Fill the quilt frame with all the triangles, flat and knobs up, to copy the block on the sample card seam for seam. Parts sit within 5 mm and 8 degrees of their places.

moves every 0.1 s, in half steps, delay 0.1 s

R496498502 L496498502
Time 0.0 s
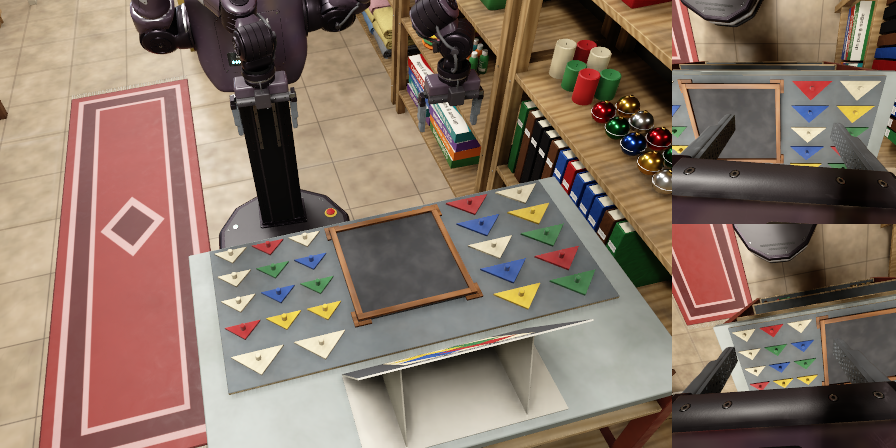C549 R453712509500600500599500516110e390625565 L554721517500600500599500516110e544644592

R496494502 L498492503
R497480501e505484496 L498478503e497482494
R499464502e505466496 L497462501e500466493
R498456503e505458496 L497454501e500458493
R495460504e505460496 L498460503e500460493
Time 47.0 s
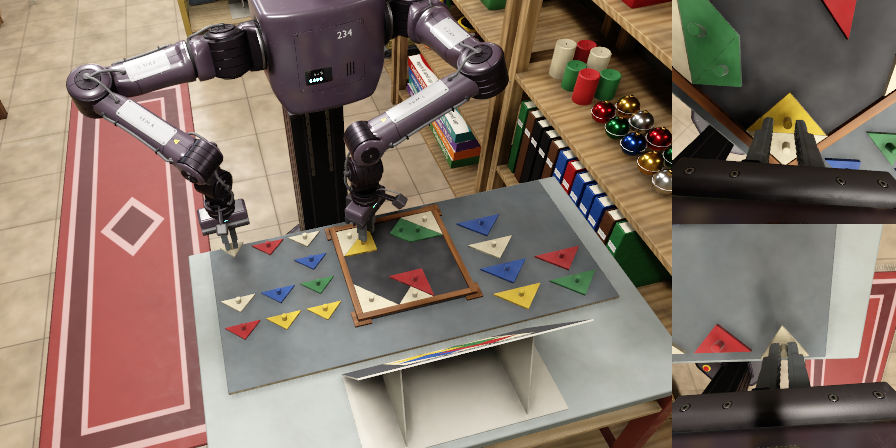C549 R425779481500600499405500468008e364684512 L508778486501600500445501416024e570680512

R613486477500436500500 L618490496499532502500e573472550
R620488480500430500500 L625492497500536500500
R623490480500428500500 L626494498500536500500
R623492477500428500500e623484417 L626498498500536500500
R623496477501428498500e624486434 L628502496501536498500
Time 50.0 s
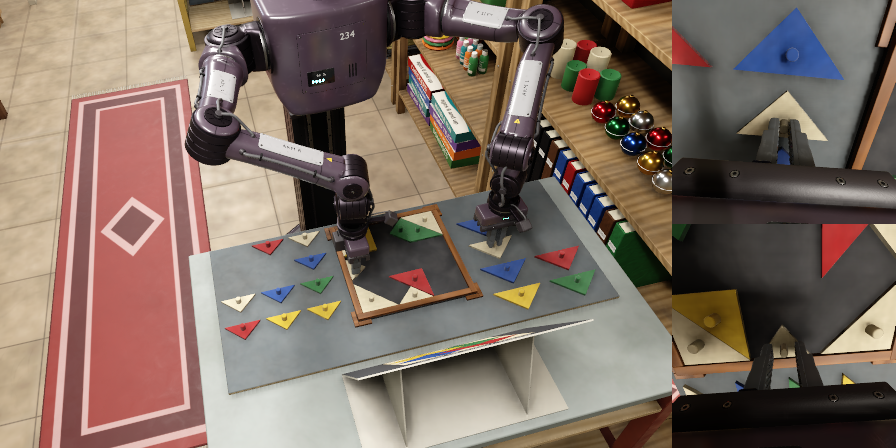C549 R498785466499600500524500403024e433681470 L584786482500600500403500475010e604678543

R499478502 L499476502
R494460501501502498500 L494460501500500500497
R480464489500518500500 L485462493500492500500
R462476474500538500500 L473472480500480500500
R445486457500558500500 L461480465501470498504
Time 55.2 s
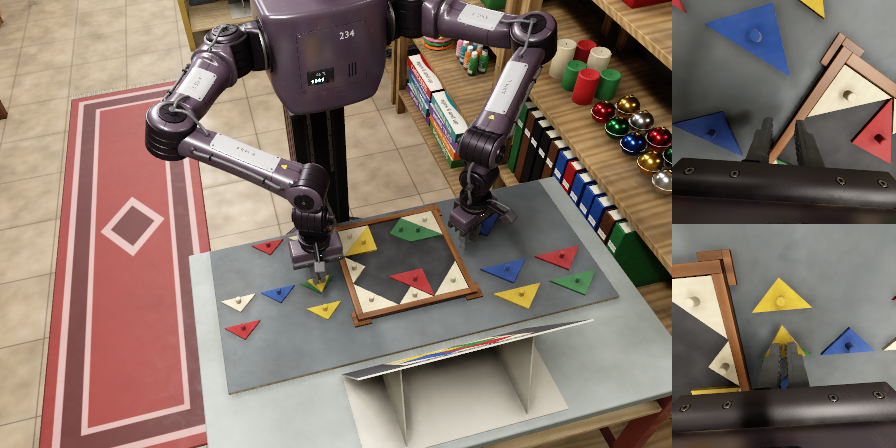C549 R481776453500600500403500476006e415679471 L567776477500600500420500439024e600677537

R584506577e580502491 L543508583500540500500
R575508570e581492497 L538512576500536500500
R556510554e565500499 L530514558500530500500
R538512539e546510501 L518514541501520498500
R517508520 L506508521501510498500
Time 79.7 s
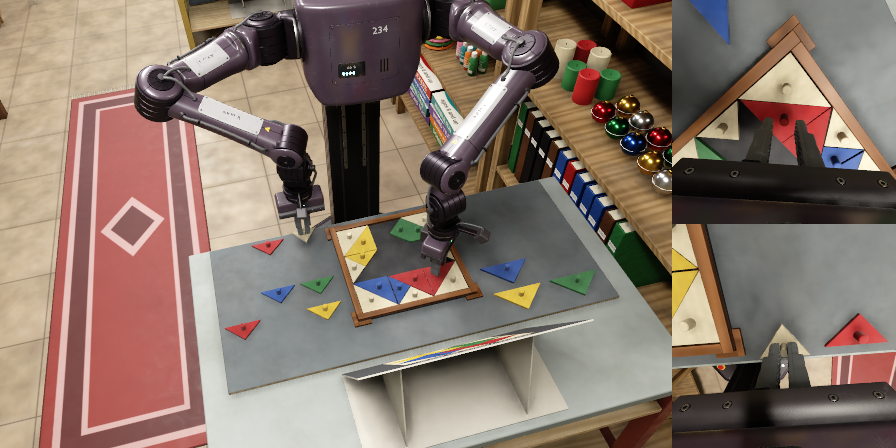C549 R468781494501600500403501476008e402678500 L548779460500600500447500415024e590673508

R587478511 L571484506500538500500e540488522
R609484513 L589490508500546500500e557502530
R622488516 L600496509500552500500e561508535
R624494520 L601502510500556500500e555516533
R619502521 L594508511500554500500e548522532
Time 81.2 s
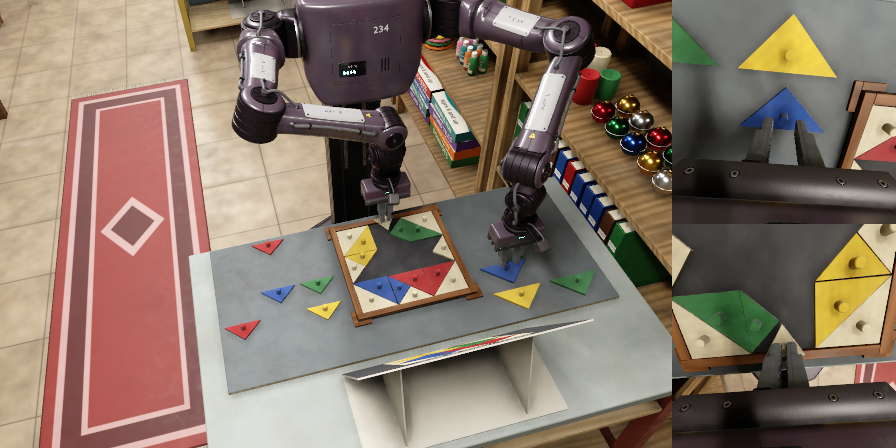C549 R518781500500600500403500476006e454680482 L589782463500600500403500475024e613675523

R497518501 L496516502
R500510504 L497512501
R500504507 L497508501
R500502504 L499506502
R499502502500500500518 L498504503498500499483
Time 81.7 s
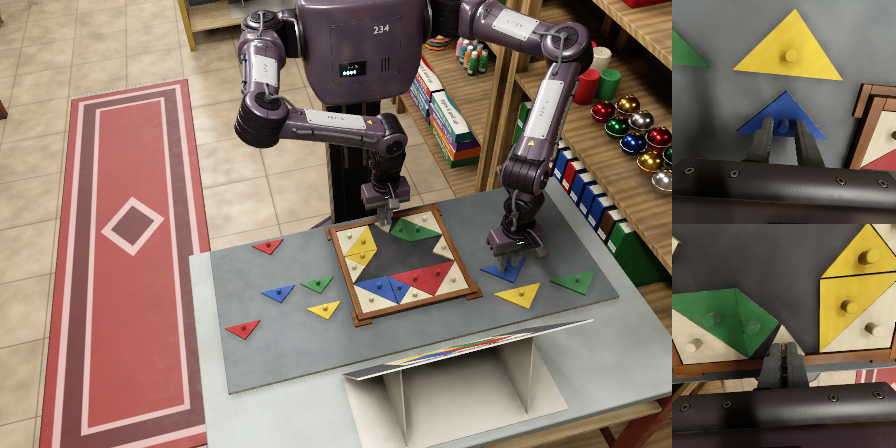C549 R519785501500600500403500476006e455683482 L588786463500600500403500475024e613677522

hold
hold
hold
hold
hold
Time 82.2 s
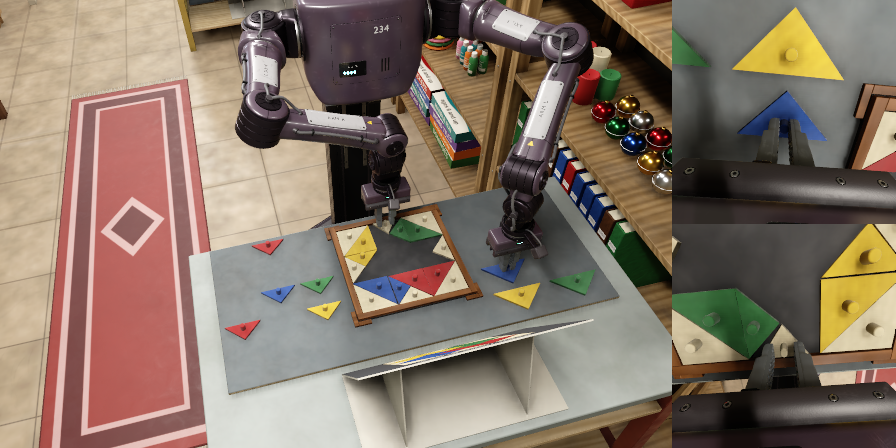C549 R519785501500600500403500476024e455683482 L588786463501600500403501475010e613678523

R497496501 L499494502500500500496
R497478501 L499476502500500500504
R495460501 L495460501
R472464499 L470462503500494500504
R446478493 L443474505500484500500
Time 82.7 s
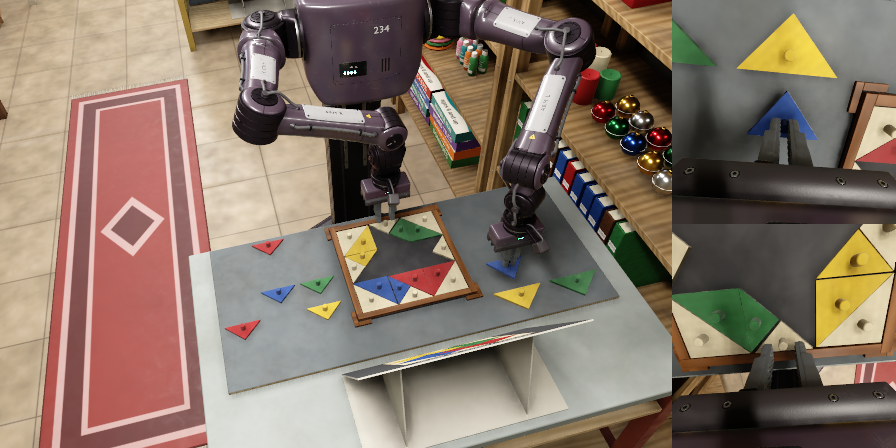C549 R518779501500600500403500476024e454681482 L588781463500600499403500475008e614675524

R417486487 L412482505500476500500
R397488484e400478514 L392484504500470500500e458502465
R385492481 L379486506500466500500e448504459
R382494482 L376488507500466500500e440512456
R382498482 L375494508500464500500e429516455
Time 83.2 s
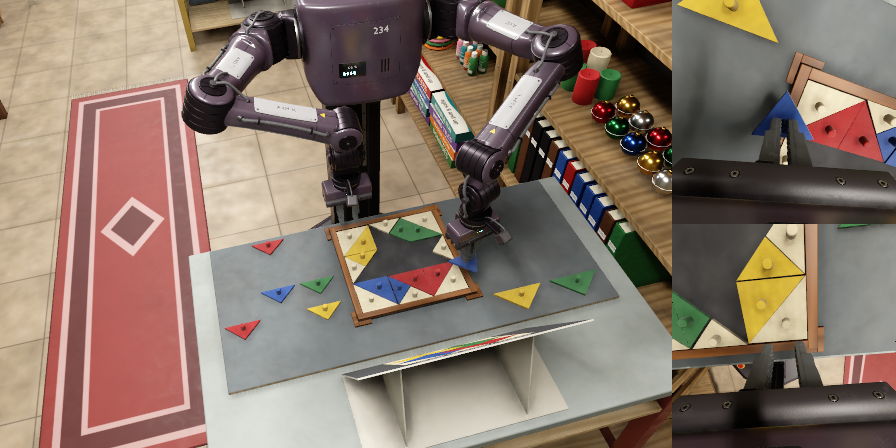C549 R492776496501600500403500476024e430675486 L561777464500600500413500450006e606675517

R380500481 L374496507500464500500
R380504481 L374500507500464500500
R382508482e402506581 L376502507499464502507e411514465
R389510482e418510581 L385506507499466502500e407504471
R401510482e432528580 L397506507500470500500e411510476
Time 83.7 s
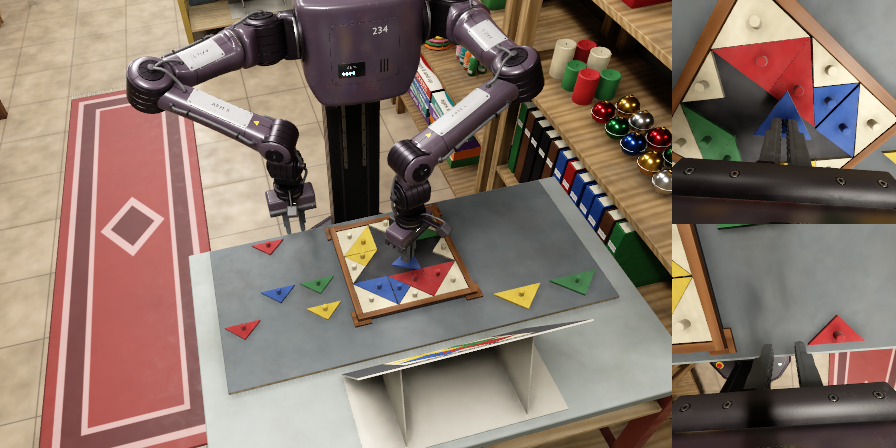C549 R460778490501600500403501476024e398676505 L526777466500600500435500424006e585679506

R423514488 L420510505500476500500e428520484
R448512494 L446510504499484502500
R476506497 L475506503499492502500
R496500500
R502498501
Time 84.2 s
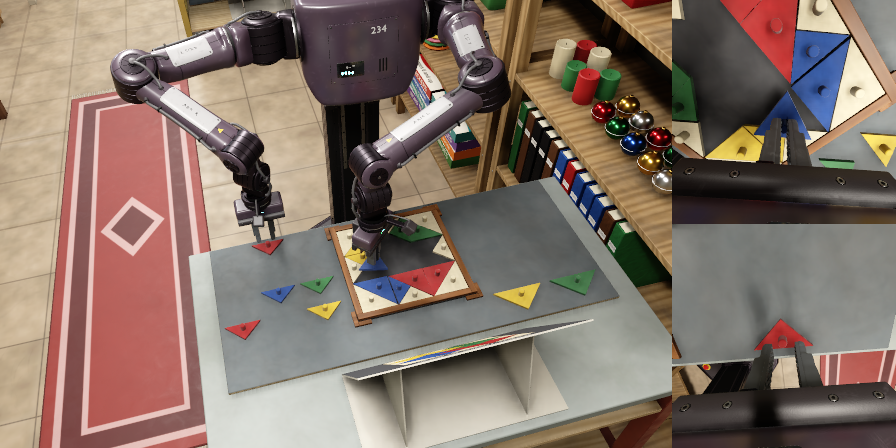C549 R444781488501600500403501476024e386680520 L510779466500600500448500415006e569682502

hold
hold
hold
R503498502 L503498502
hold
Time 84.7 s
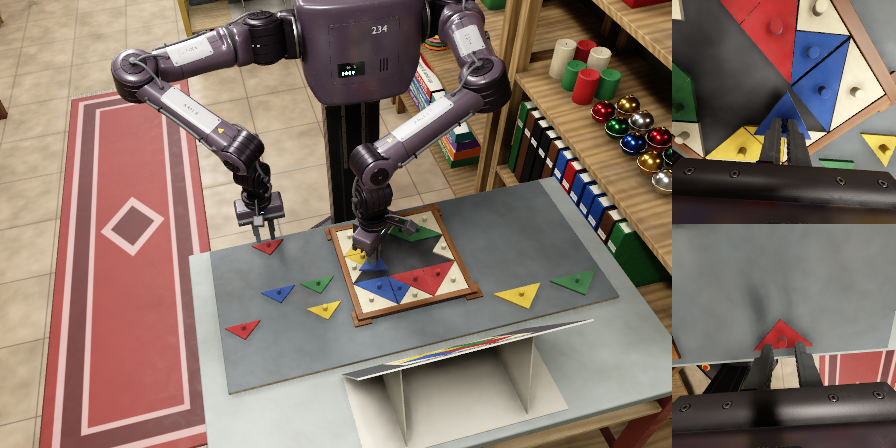C549 R444781488500600500403500476024e386680521 L510779466500600500448500415006e569682502

hold
R503498502
hold
hold
R503506502 L502512501500498500500
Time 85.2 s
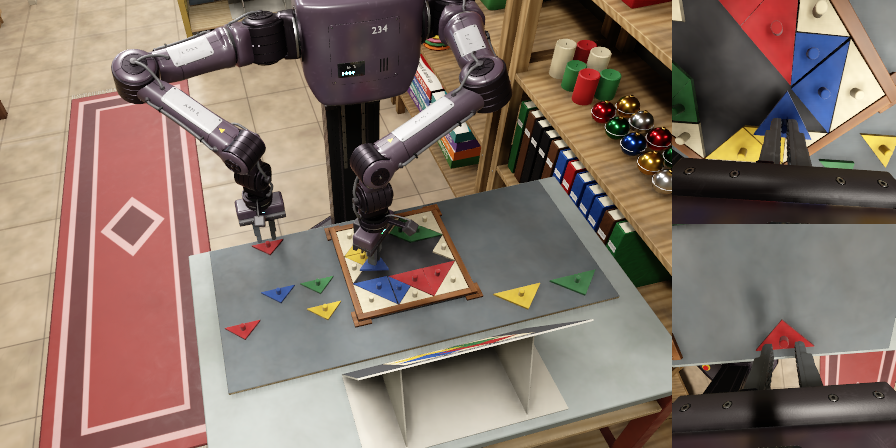C549 R444781488500600500403500476024e386680520 L510779466500600500448500415006e569682502

R503516502 L502522501500496500500
R502518501 L502522501
R501516503499498502500 L501516503
R502512504e501514494 L497510501
R501508503500500500500 L494504499
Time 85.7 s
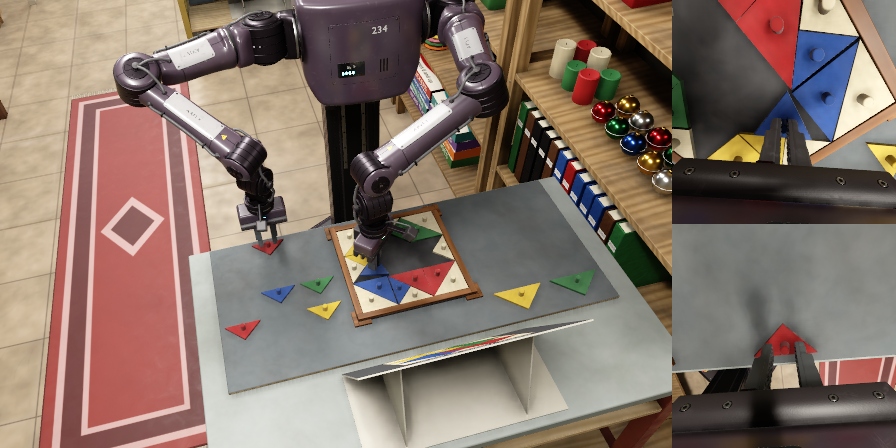C549 R445785488500600500403500475024e387681518 L510784466500600500449500414006e568685502

R501506503 L496500500
R502502501500500500483 L499502502500500500518
hold
hold
hold
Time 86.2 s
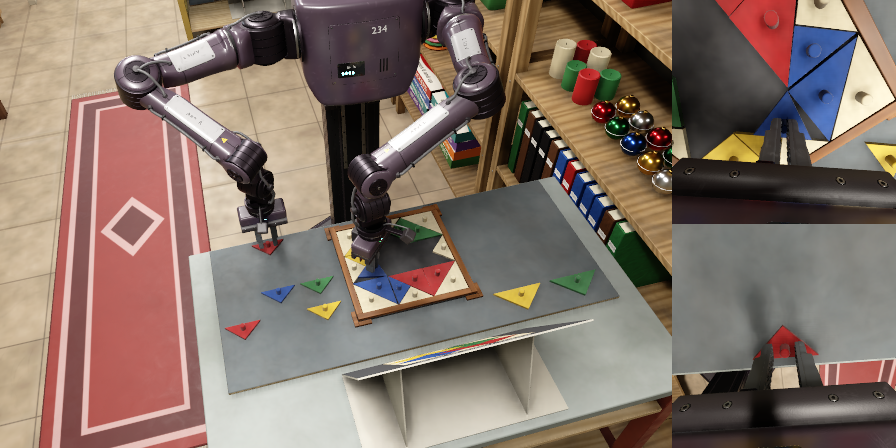C549 R445786487500600500403500476024e387683518 L509785465500600500449500414006e566686502

R501500503
hold
hold
R501500503500500500497
hold
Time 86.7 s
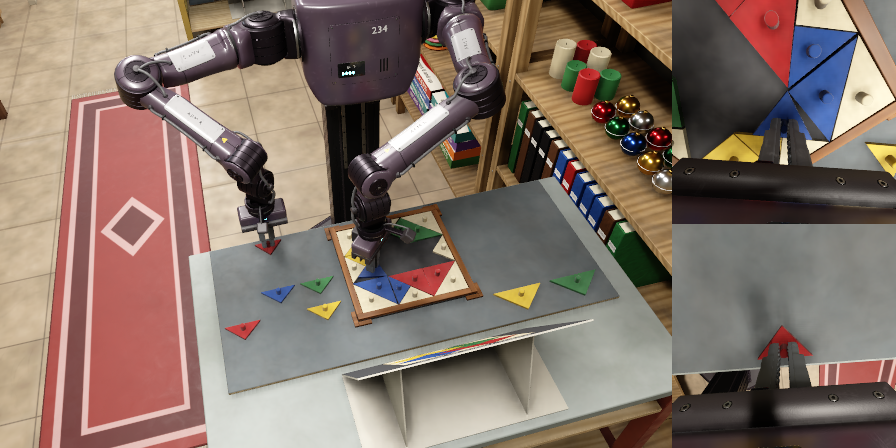C549 R445786488500600500403500476009e387683518 L509785465500600500449500414015e566686502

hold
R501496503 L501494503
R501478503 L501476503
R506460501498504499500 L506460501500496500500
R529464499498524499500 L523464497499482502500e521476501
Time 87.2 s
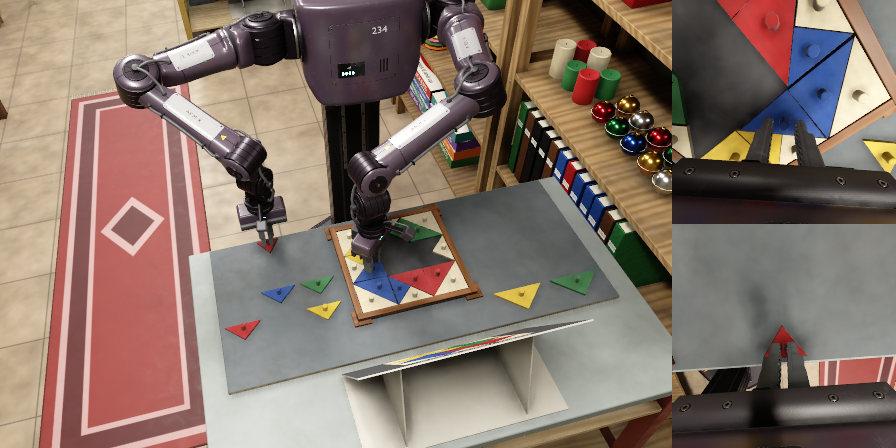C549 R445783487500600500403500476007e386683519 L509782465500600500450500414024e566685502

R555478494500546500500 L546480493500466500500e529474502
R580486488502568501500 L568488485500450500500e541486506
R598486485500584500500 L581490482500438500500e556498508
R607488486500592500500 L589492481500430500500e558496512
R610490485500596500500 L590492483500428500500e553492513
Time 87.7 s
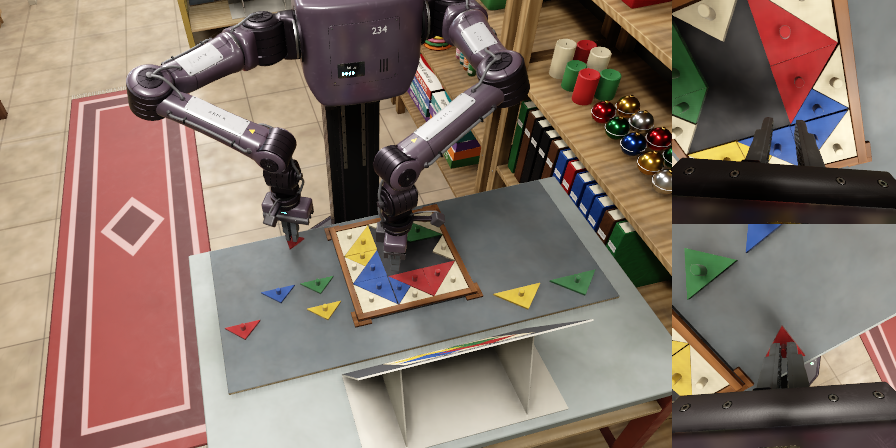C549 R464778484500600500406500533006e397681506 L525777461500600500491500400024e578680504

R612492486500602500500 L591494481500426500500e552500515
R619490486498606499500 L597496480500422500500e550508519
R622494485498608499500e618496445 L599500481500422500500e549510520
R623496483498608499500e626480455 L600498479500422500500e540502520
R621496482500608500500e625492468 L602500478500420500500e536498517
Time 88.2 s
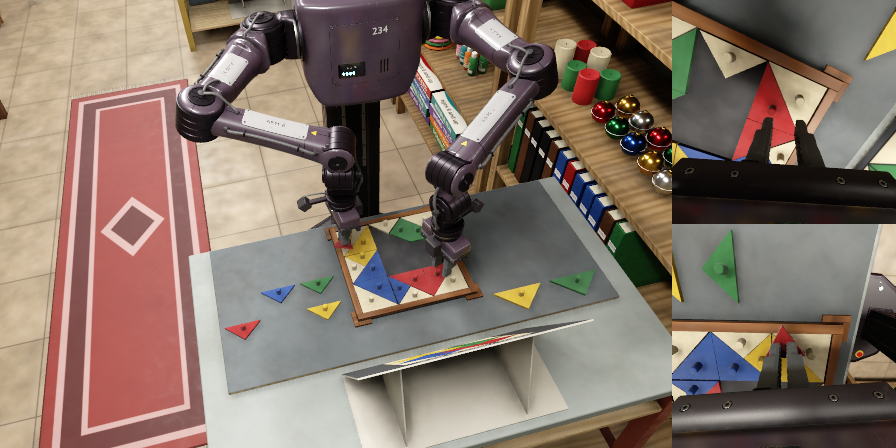C549 R496776479500600500475500597006e425681487 L551776455500600500560500420024e593680509

R622498485500608500500e626488481 L600502479500420500500
R621500482498608499500e626494493 L597504479500420500500
R619502481498608499500e620500503 L599508481500420500500
R613506484499604497500e612514512 L594508480498426499500
R605506485498596499500 L584510481498430499500
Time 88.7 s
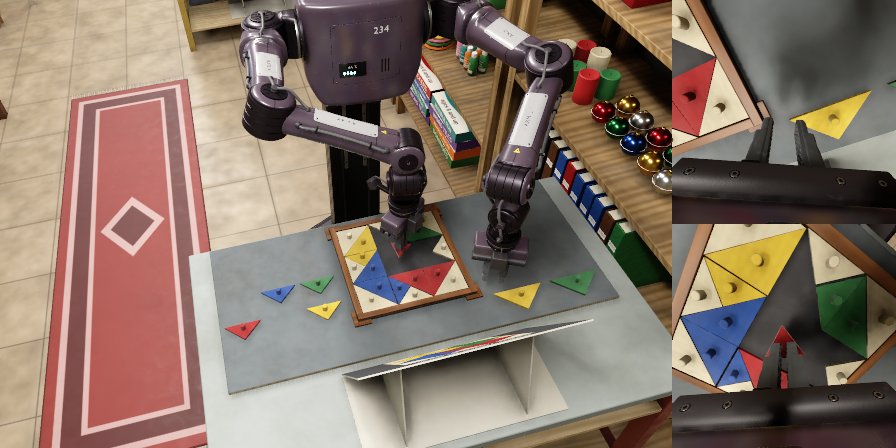C549 R530777474499600500570500572006e459679483 L579778449500600500599500484024e602682514

R583508490498578499500 L568508485500444500500
R558510493498556499500 L548510490500460500500
R529506494498532499500 L525504494498476499500
R508500498
R496498502499502497500
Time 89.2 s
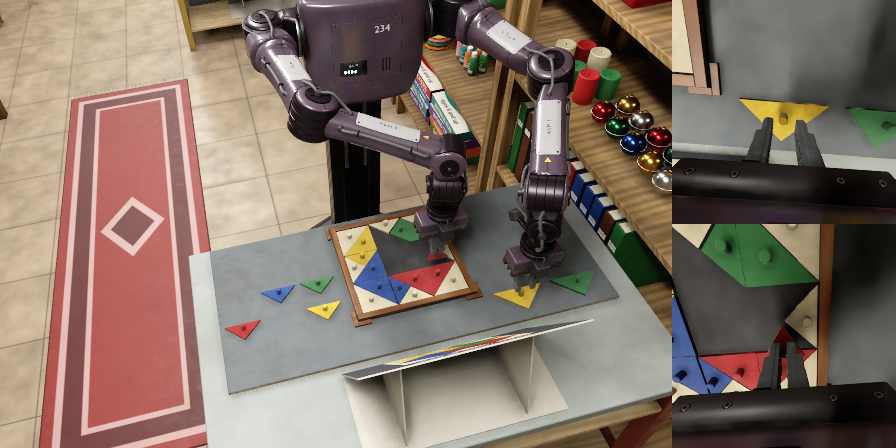C549 R548779472499600500597501524006e480686488 L594781445499600500597501525024e604686515

L498498503
hold
R499500502
hold
hold
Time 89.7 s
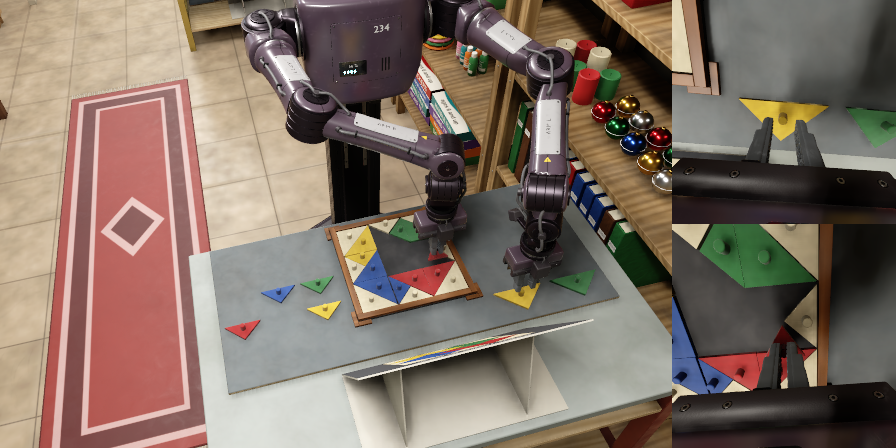C549 R547779472500600500597500524006e479686488 L594781445500600500597500524024e604686515

L493496503
hold
hold
hold
R497510501 L498506503
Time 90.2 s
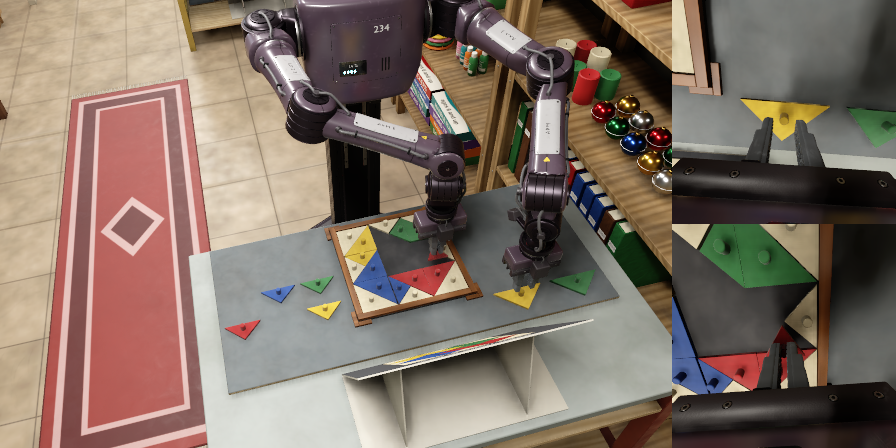C549 R547779472500600500597500524006e479686488 L593780445500600499597500524024e604686515

R497522501 L497516501501500498500
R497522501 L497518501
R497516501 L496516502
R501510503 L498512503500500500500
R503504502 L498508503
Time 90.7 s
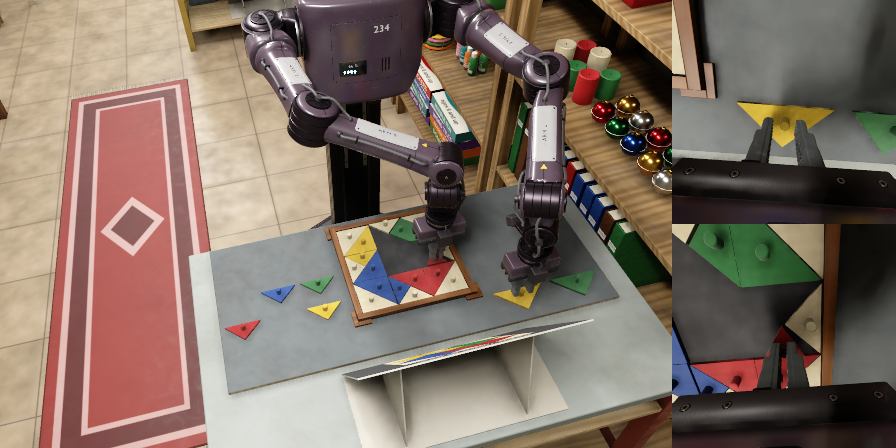C549 R547784471500600500597500524006e480689488 L593785445500600500597500524024e602689514

R502500501 L498504503
R499500502500500500518 L498502503500500500483
R497500501 L498500503
hold
hold
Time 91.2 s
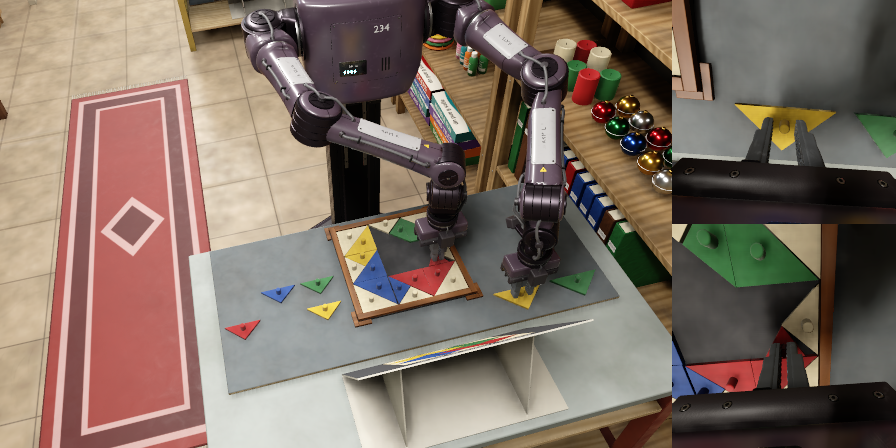C549 R548785471500600500597500524006e481689489 L593786445500600500597500524024e601690514

hold
hold
R498496503 L498494503
R498478503 L498476503
R493460500 L494460506500500500497
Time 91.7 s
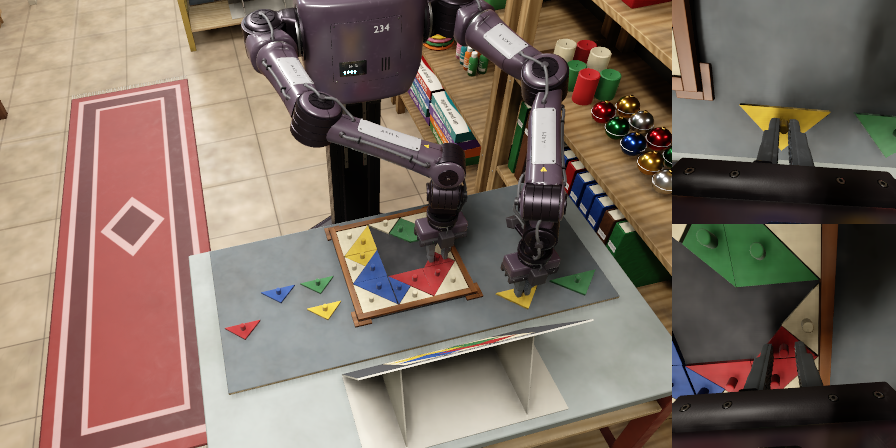C549 R548784471500600500597500524024e481689489 L593786445500600500597500524009e601690514

R472464492 L480464514500506500497
R447478484e455482482 L465478523500510500500
R417488471e434482478 L445484532500516500500e510478506
R396490462e415482478 L431486540500520500500e508472502
R387490459 L424486545500522500500e503482502
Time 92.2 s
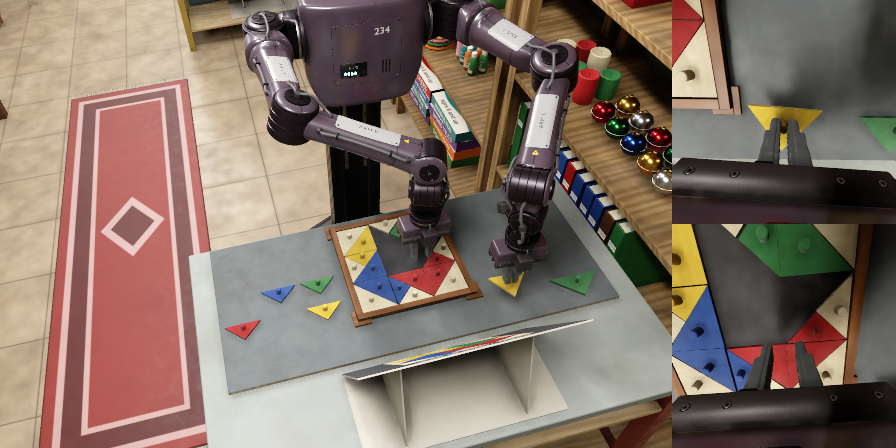C549 R535778466500600500597500524024e470684485 L584779450500600500599500515007e606684516

R381492458 L421490548500522500500e500492500
R381494458 L421492548500522500500
R382496456 L421492548500524500500e485486491
R382498456 L420494547502524501500e481480486
R379498457 L421496548502524501500e473488483
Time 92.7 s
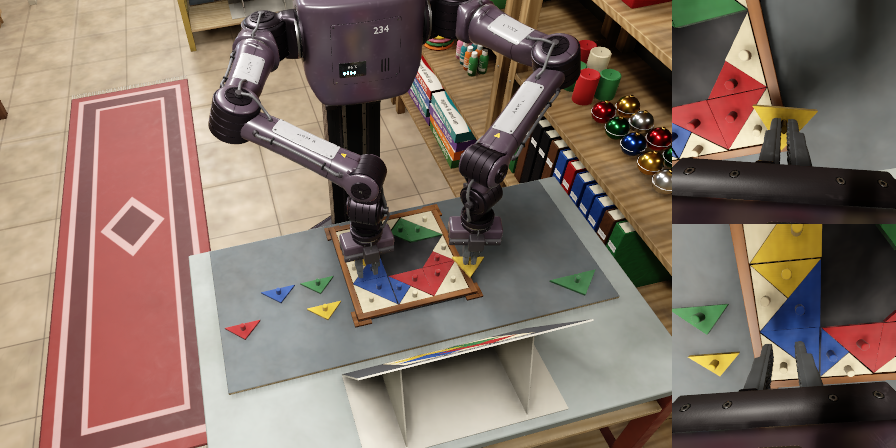C549 R503776453500600500597500524024e442680483 L563776463500600500600500493006e606680517

R379500457 L421498548500524500500
R381500458e439492519 L421496548500522500500
R383500457 L421496548500522500500
R384504455 L421502548500524500500
R382508456 L422506546502524501500
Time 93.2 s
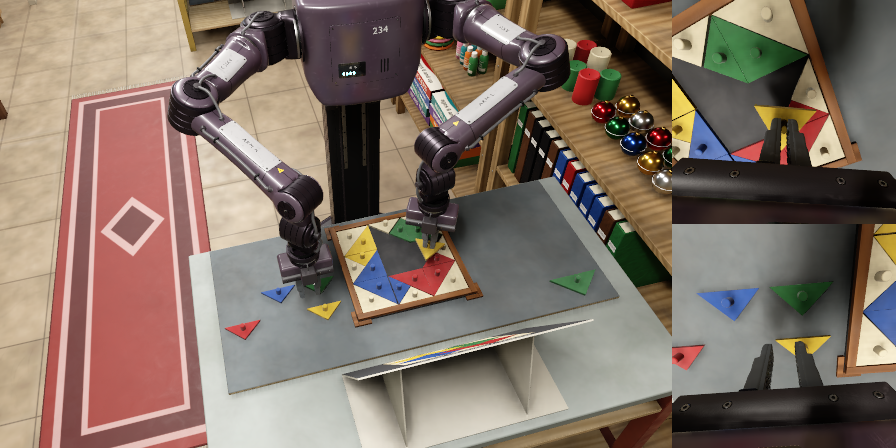C549 R470776441501600500597499525024e422678488 L541776475501600500596499471006e599677512

R383506457 L424504547502524501500
R391506459e486502508 L428506545500522500500
R403508464e496500502 L436506540500520500500
R423506472 L451508534499516502500
R448506482 L468508525499510502500
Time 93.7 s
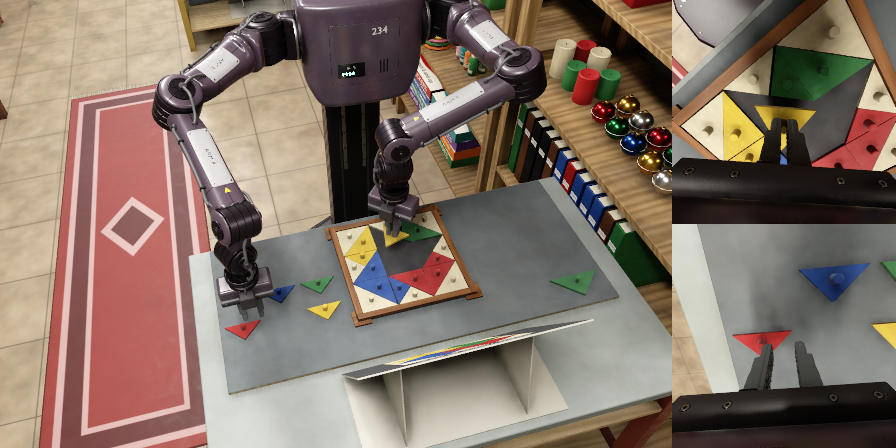C549 R439779429501600500597499524024e414679493 L521778487501600500587500451006e587680506

R476504493 L484504514
R496500500 L498500503500502500500
hold
hold
L501498503
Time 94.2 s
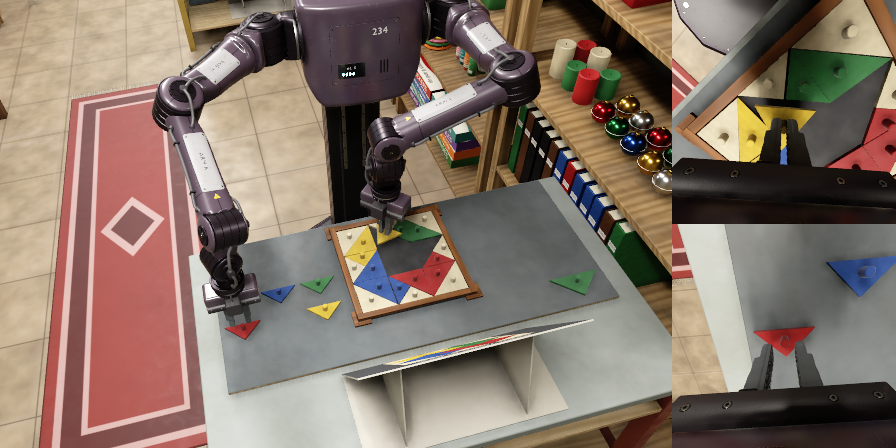C549 R435780427500600500597500525024e413680493 L518779489500600500586500448006e584681505

hold
hold
R502498504 L503500502
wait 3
R502506504 L503510502
R504516505 L504522500
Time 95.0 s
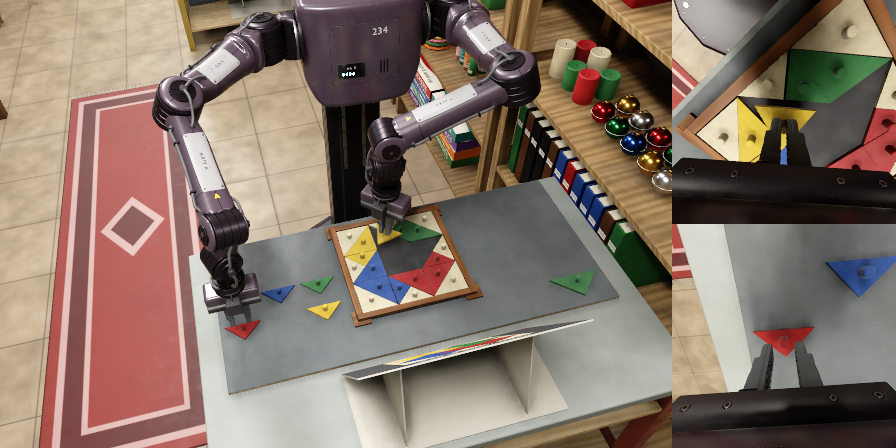C549 R435780427500600500597500524024e413680493 L518779489500600500586500448006e584681505

R502518504499502502500 L503524502
R501516503 L502518504
R501512503500500500500 L499508506
R501508503 L498502508
R501504503 L499502506
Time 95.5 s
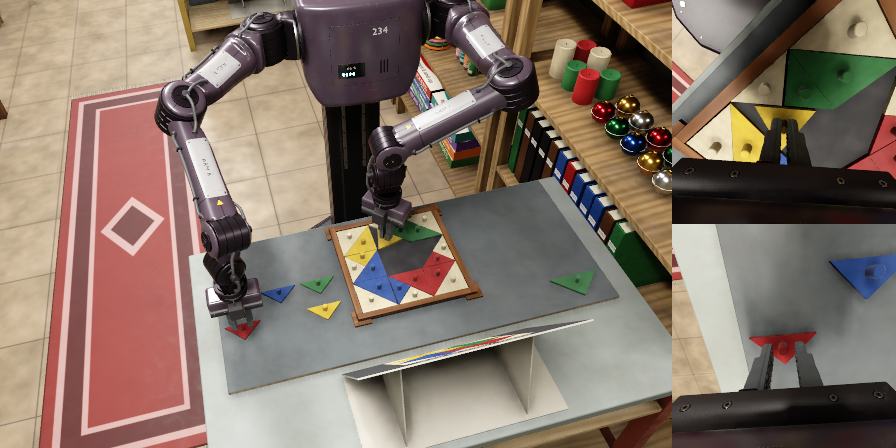C549 R435785427500600500597500524024e414682492 L518784489500600500586500448006e583684505

R502502504500500500483 L500504504500500500518
R502500504
hold
hold
R501498503
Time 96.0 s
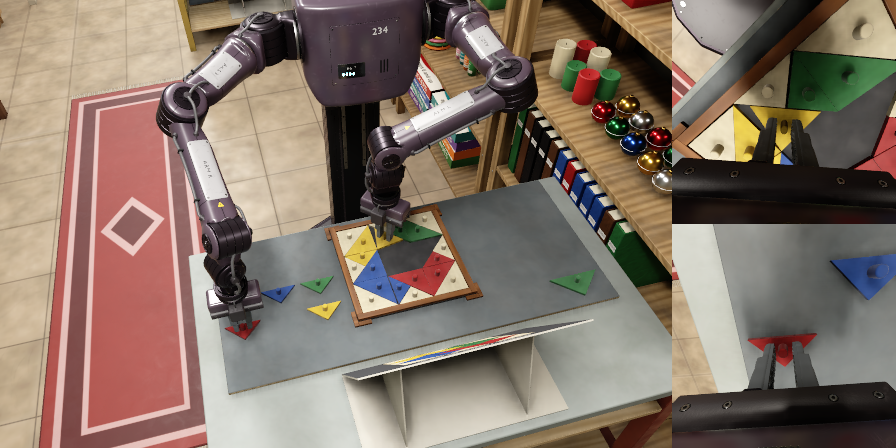C549 R435786427500600500597500524012e415683492 L518785489500600500586500448023e583685505

hold
R501494503 L503494502
R501476503500500500497 L503476502
R506460506500496500500 L506460501e508474502
R524464515499478502500 L527466493500494500500e524476507
